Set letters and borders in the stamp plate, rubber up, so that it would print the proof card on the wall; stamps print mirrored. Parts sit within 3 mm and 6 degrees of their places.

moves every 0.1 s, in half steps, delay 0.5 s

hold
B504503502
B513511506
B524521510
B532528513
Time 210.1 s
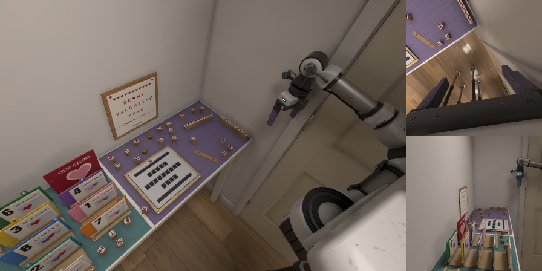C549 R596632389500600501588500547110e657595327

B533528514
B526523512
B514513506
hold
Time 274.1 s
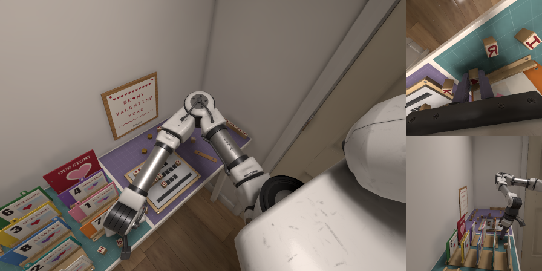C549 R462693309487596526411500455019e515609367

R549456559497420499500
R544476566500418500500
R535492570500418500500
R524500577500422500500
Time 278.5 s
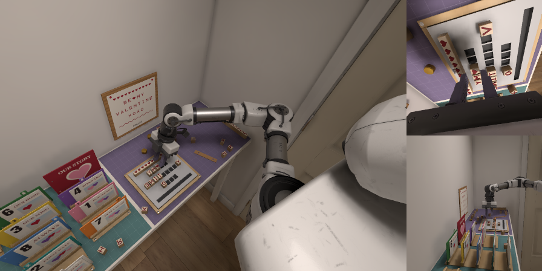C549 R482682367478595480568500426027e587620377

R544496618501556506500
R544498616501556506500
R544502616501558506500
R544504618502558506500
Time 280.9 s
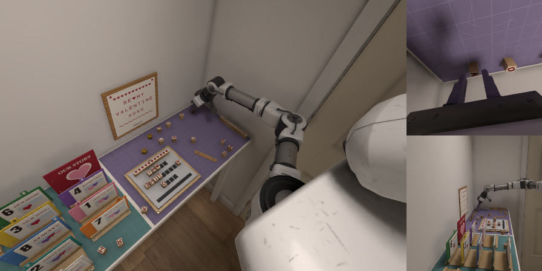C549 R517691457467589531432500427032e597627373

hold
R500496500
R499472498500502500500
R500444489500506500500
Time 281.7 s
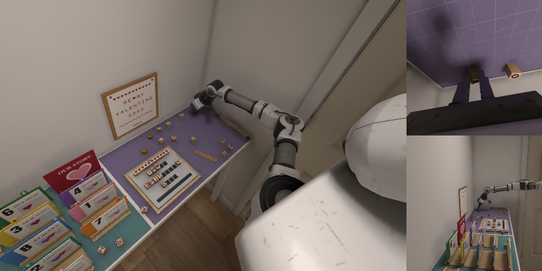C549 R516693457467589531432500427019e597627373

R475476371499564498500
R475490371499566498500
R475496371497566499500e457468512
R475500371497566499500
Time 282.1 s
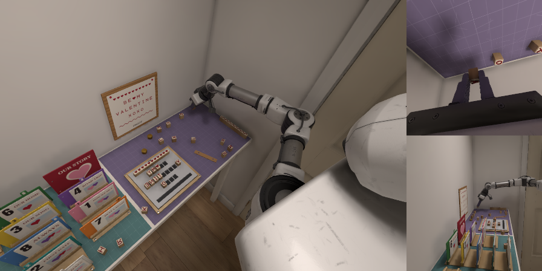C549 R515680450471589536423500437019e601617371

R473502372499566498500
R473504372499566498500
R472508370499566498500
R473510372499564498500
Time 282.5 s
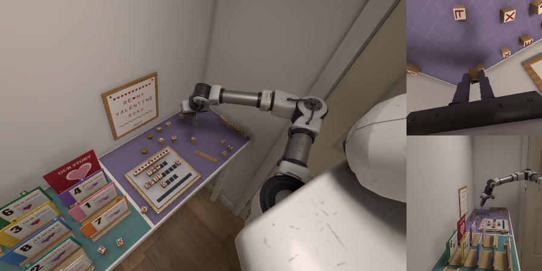C549 R510673424489589545403500476019e600602369

R475510380499560498500
R479510396499554498500
R484508426499538498500
R491510458498520501500
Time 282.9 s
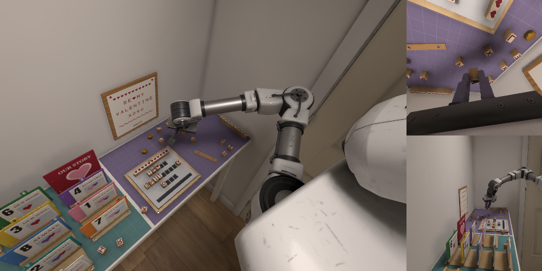C549 R504673394513589544404500529019e581598375

R497528482498510501500
R498548494
R498554501
R498550501
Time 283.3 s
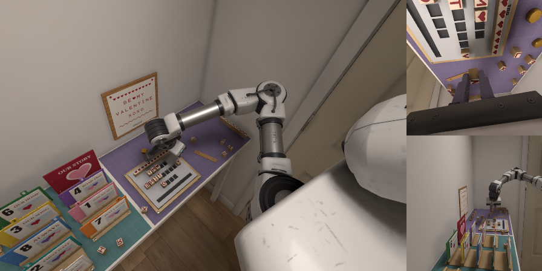C549 R499675371529589535424500565019e563600378

R500532500
R500514500
hold
hold
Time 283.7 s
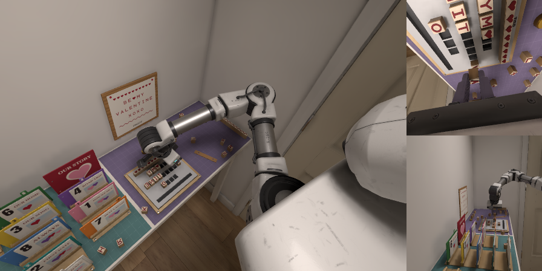C549 R498680367532589533428500570019e561604379

R498500501
hold
hold
hold
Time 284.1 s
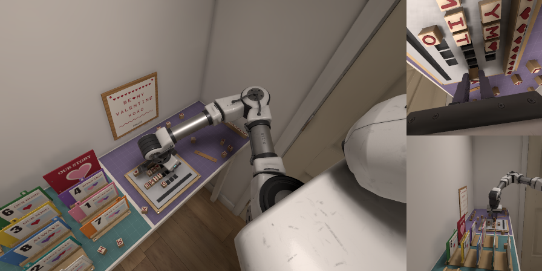C549 R498687367532589533428500569019e559607380

R500506500
R497514499500498500500
R497518499
R500518500
R500514500
hold
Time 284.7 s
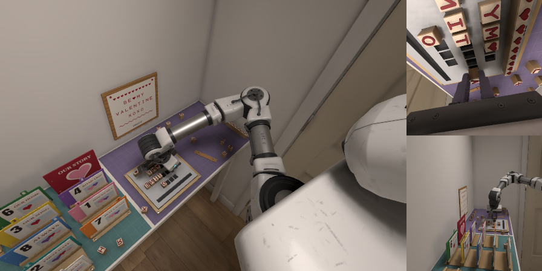C549 R498687367532589533428500569019e559608380

hold
R500502500500500500510
R500502500500500500508
hold
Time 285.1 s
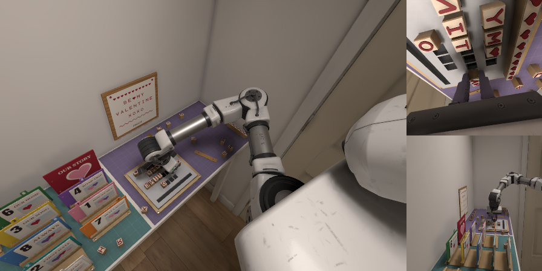C549 R497691367531589533427500569019e558609380

hold
R500484500
R502456499
R509446507498496501500
R521460519497488503500
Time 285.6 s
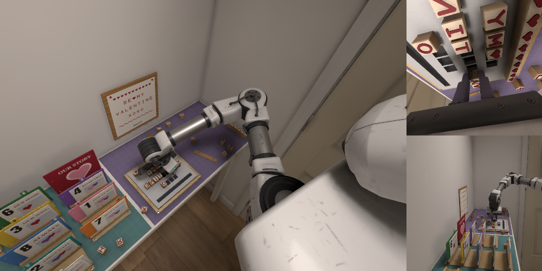C549 R497691367531589533427500569029e558610380

R542478536493472505540
R565486559488454507540
R583490575484442509540
R592490582482438508540
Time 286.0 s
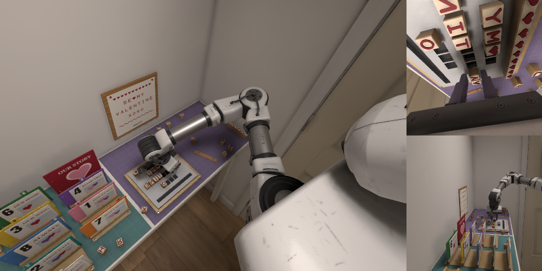C549 R497686367531589533427500568027e561605379

R594492586481434506540
R594496586480434504530
R592498587481434502500
R593500589480434500500
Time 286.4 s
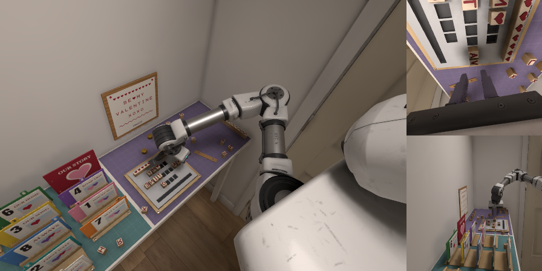C549 R506681375521592534415500553029e577602377

R593504589481432497500
R594506586482432495500e529532481
R591508585483434492500
R588510582485436491500
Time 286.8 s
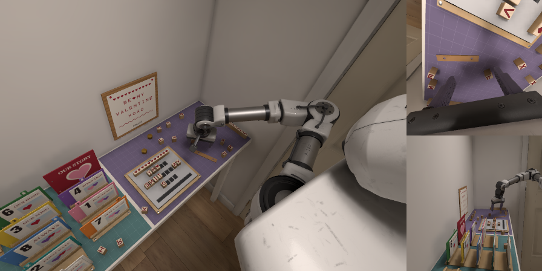C549 R528679395501597524400500504088e616604360

R573518569488446492500
R551532548492462492500
R527532528498478494500
R509520511500490496500
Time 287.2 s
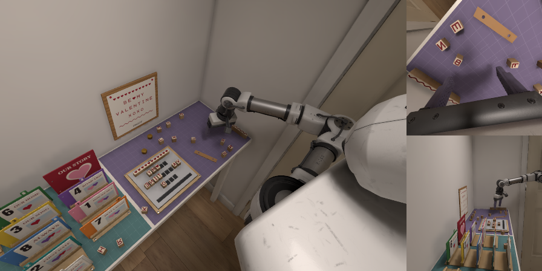C549 R548680413496599509410500457088e623610355

R502508504
R500502500
R500500500500500500500
hold
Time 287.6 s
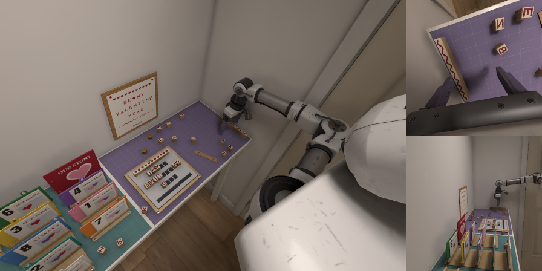C549 R561684425499600500428499431088e621613357

hold
R503506501
R506512504
R504518505
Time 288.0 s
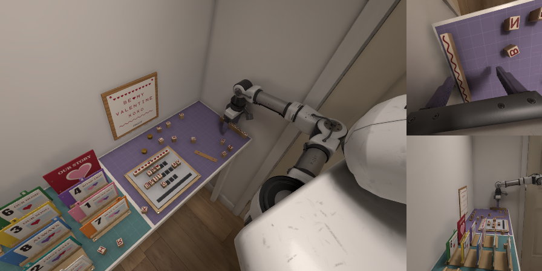C549 R563687427500600500431500427088e620615358

R501524502
R500526500
R500522500500500500460
R500514500500500500460
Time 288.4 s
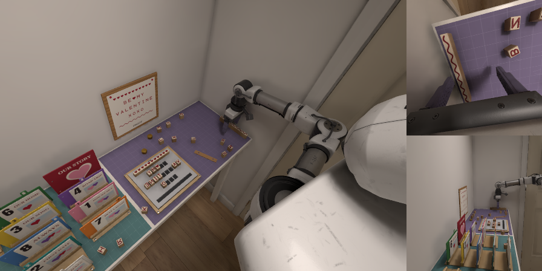C549 R563688427500600500431500427088e620615358

R500506500500500500460
hold
R500498500500500500460
R500498500500500500460
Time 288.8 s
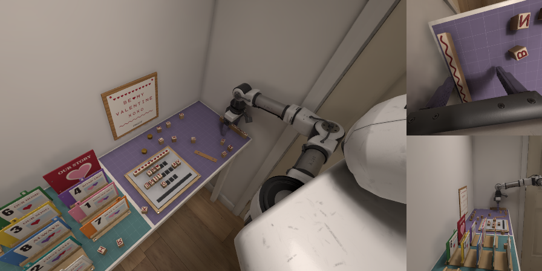C549 R564693427500600500431500427088e620618359

R500500500500500500460
R500500500500500500460
R500500500500500500472
hold
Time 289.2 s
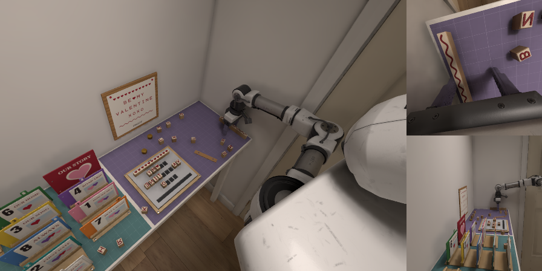C549 R563694427500600500431500427057e619618359

R499496498
R490472487500492500500
R478446468500482500500
R456436438500468500500
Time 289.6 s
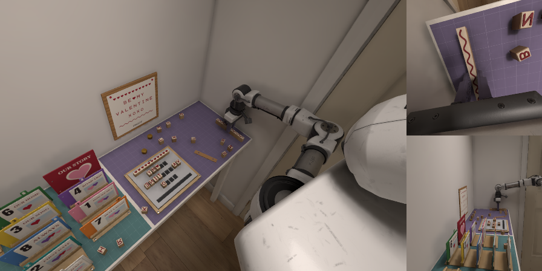C549 R563694427500600500431500427013e619618359

R437446414500456500500
R427464401498448501500
R423482396498444501500
R422492394498444501500
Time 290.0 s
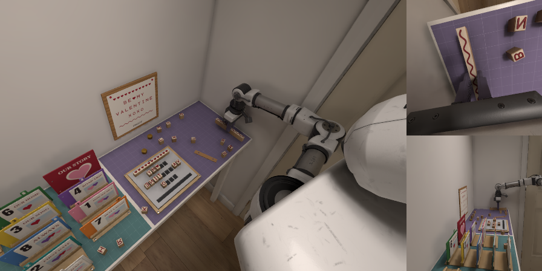C549 R561688425500600500436500423013e620615358

R419494393498442501500
R419496393498442501500
R420500395498442501500e463504531
R420504395498444501500e453508538
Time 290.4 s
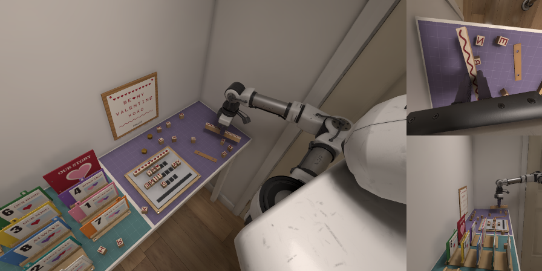C549 R549680408500600501462501408013e621610356

R422506394498444501500e444506542
R423508396500444500500e428504546
R423508398500444500500e417506549
R426512399498446501500
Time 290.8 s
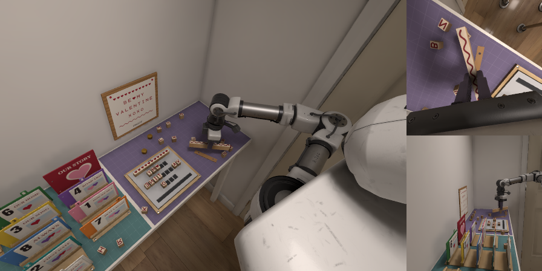C549 R532679386500600501503501400013e618607358

R431516406498450501500
R448530429500462500500
R466540456500476500500
R484532478498488501500
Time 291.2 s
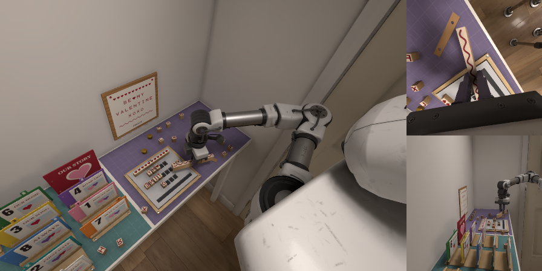C549 R515680364500600501543501410013e606608367

R495514493
hold
hold
hold
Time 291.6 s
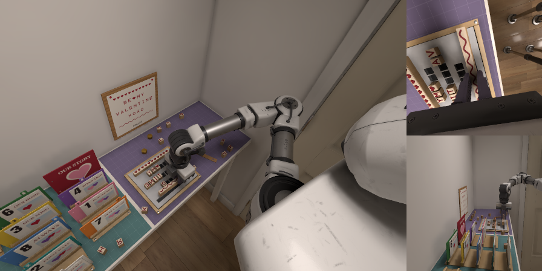C549 R501686345500600501571500429013e584612377

R498506501
R498512501
R498518501
R501518502
R500512500
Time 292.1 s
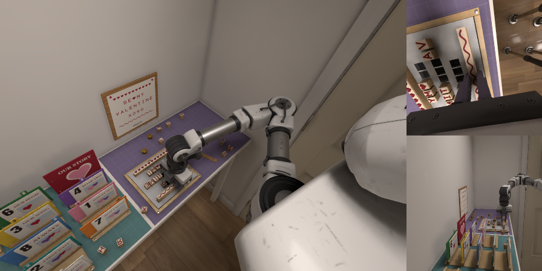C549 R500688345500600500572500431013e583613378

R500504500
hold
hold
R500502500500500500510
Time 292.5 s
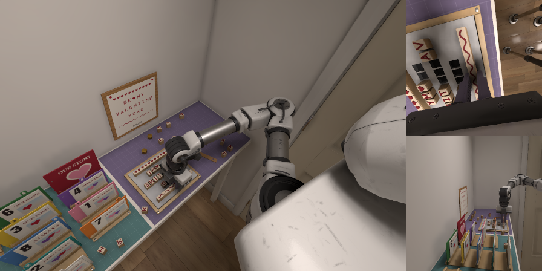C549 R500690345500600500572500431013e582614378

R500502500500500500508
hold
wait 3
R501484502
R503456503
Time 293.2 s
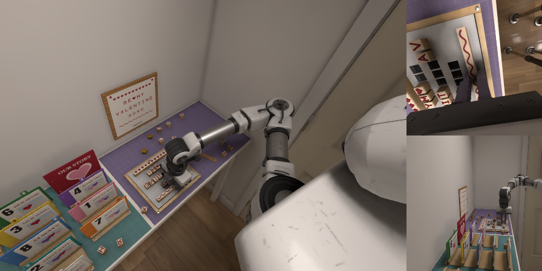C549 R500692345500600500572500431013e582615378

R516444517500498500507
R534454538500494500500
R553470562500490500500
R569482584500486500500
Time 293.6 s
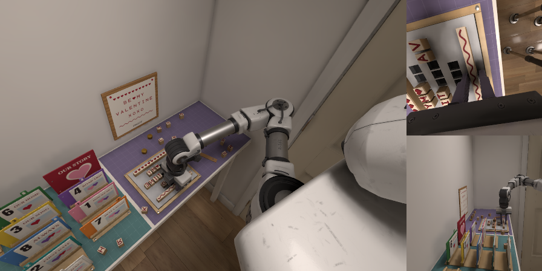C549 R500692345500600500572500431021e582615378

R579488597500484500500
R582492600500484500500
R582496600500486500500
R582500600500486500500
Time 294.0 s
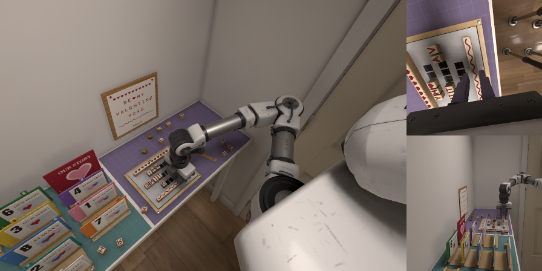C549 R505682350500600500574500433021e594609374

R582504600500484500500
R582506600502484499500
R581508598502484499500
R578510595502484499500
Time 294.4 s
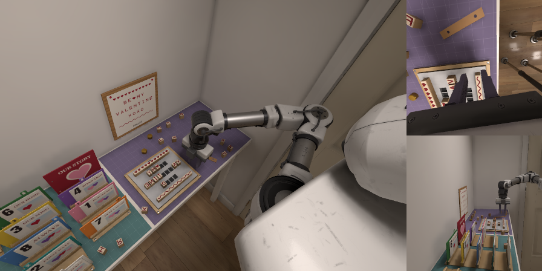C549 R522679371499600500581501441028e613610363

R565518581500488500500
R546532556500492500500
R524534531
R510520513502498499500e499518503
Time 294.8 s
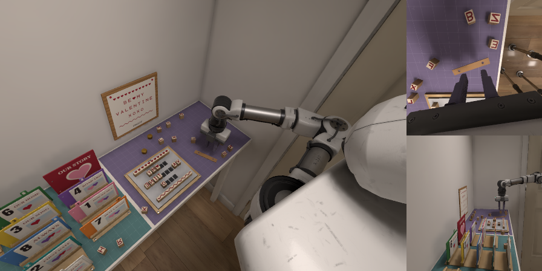C549 R538680389499600500586500449028e621611356

R502508504
hold
hold
R499500498
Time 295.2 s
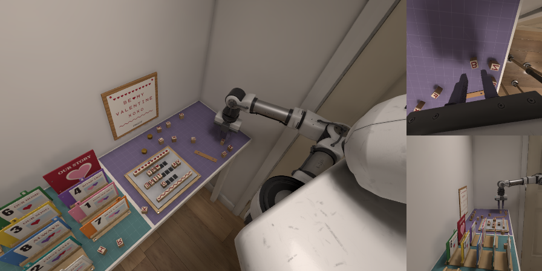C549 R552684405499600499590500457028e625615354

hold
R500508500
R500524500
R500532500
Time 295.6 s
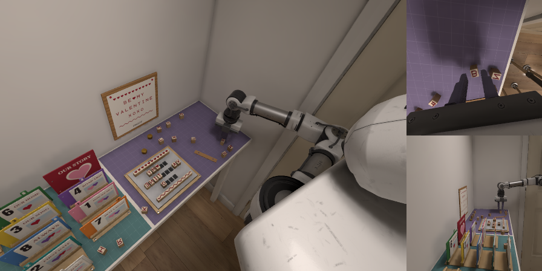C549 R553687407500600500591500458028e625617354

R500528500
R500520500500500500472
hold
hold
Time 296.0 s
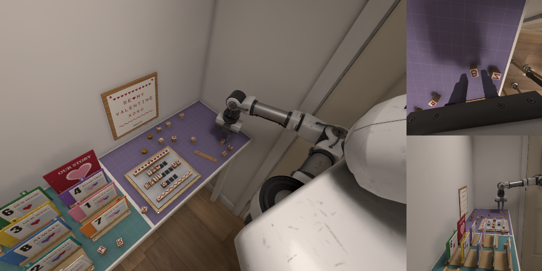C549 R553688407500600500591500458028e625617354

hold
hold
hold
R491484495500506500500
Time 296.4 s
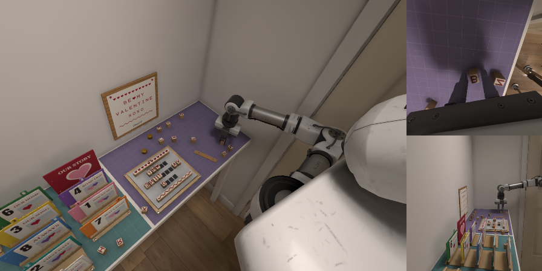C549 R553694407500600500591500458028e625620354

R477456486500520500500
R453440472500540500500
R425442456500564500500
R402458444499582498500
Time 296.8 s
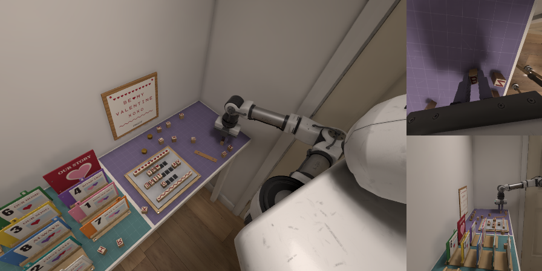C549 R553694407500600500591500458016e625620354

R391476440499590498500
R388492437500594500500e428488551
R388498437500596500500e424494550
R389502439500596500500e417494549
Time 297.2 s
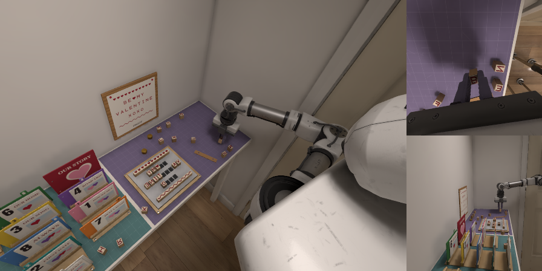C549 R548686404500600500583500445015e623616355

R389506439500594500500e409492546
R391508438500592500500e404494541
R396510440500590500500e398498535
R411520451503578501500
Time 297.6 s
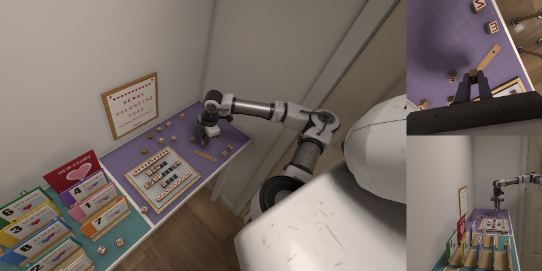C549 R526680392501600500535500406015e611611365

R437538466503554501500
R466538482500530500500
R486522493498514501500
hold
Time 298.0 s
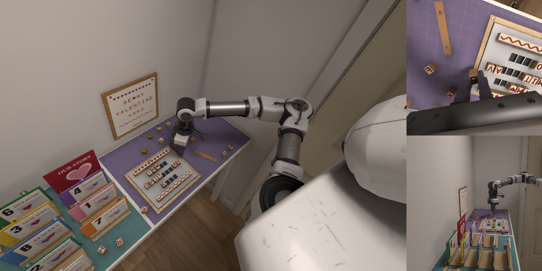C549 R499681377501600500460500408015e585609376

hold
R500500500
hold
hold
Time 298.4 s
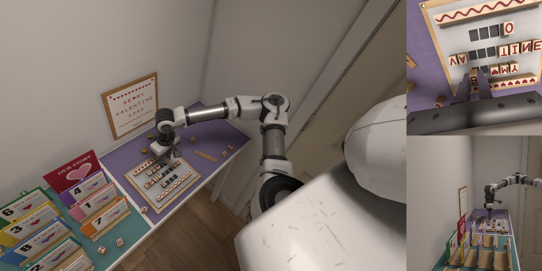C549 R488688371501600500432500427015e575612379

hold
R501508502
R501514502
R500518500
R500518500
R500514500
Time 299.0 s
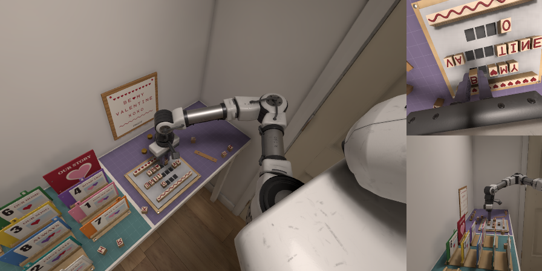C549 R487688371500600500431500428015e575612379

hold
hold
R500500500
hold
